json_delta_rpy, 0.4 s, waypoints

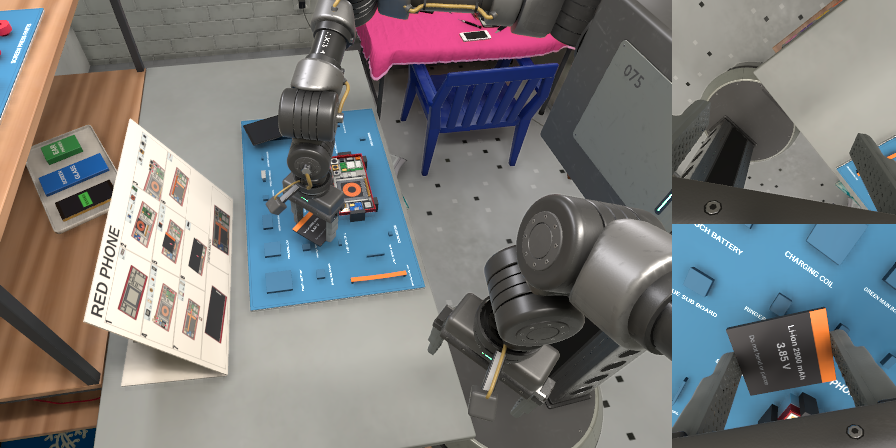R 529 -218 62, 1 0 -100, 66 -75 0, 70. L 402 189 245, 0 0 -100, 59 -81 0, 110. Base. Camera 623 349 836, -14 -58 -80, -97 23 0

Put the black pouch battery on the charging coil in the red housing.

{"right": {"position": {"x": -65.6, "y": -64.2, "z": -3.3}, "rotation": {"roll": 0.1, "pitch": 0.6, "yaw": -28.4}, "grip": 0.62}, "left": {"position": {"x": -0.2, "y": 0.0, "z": 0.1}}}
